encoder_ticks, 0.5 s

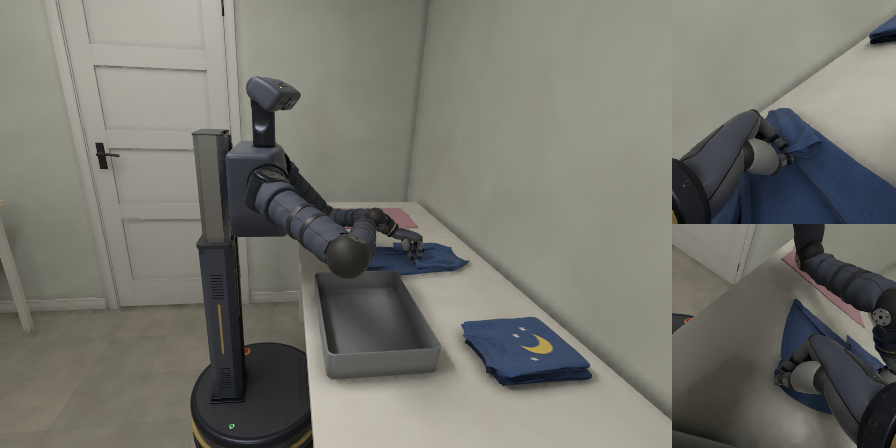R joints 71 58 -95 131 81 -45 -16, 331 -96 21, -5 1 -100, 6 100 0, 0, tips 15 42 126, 16 55 127, 6 44 68, -9 40 60, -21 39 54. L joints 39 14 -56 99 0 -67 56, 595 -28 26, 32 -19 -93, -93 13 -34, 0, tips 14 -38 125, 17 -51 126, 7 -44 65, -10 -41 58, -22 -41 53. Torso joints 634. Base. Camera 135 -1159 592, 12 93 -35, 99 -12 4
2859,2704,966,3535,2971,1533,1864,0,15,42,126,16,55,127,6,44,68,-9,40,60,-21,39,54,2488,2212,1414,3177,2053,1291,2689,0,14,-38,125,17,-51,126,7,-44,65,-10,-41,58,-22,-41,53,634,0,0,2048

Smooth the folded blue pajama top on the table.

2829,2692,939,3507,2936,1565,1851,0,19,78,108,23,19,108,6,45,63,-10,41,57,-21,41,51,2470,2213,1394,3142,2022,1332,2718,0,20,-71,109,23,-20,109,7,-44,63,-11,-42,56,-22,-42,51,661,0,0,2048
